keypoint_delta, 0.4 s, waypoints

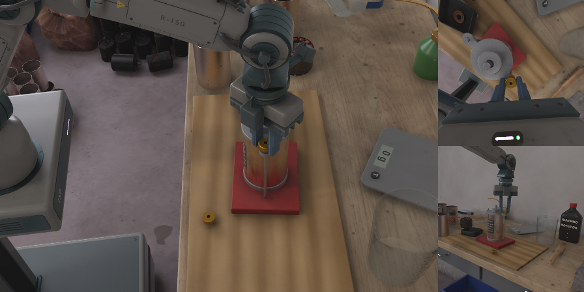R 37 674 573, 0 100 0, 74 0 -67, 24. Camera 868, -5 76 65, 100 6 0

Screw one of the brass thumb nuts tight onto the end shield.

R500499500485500504516500496
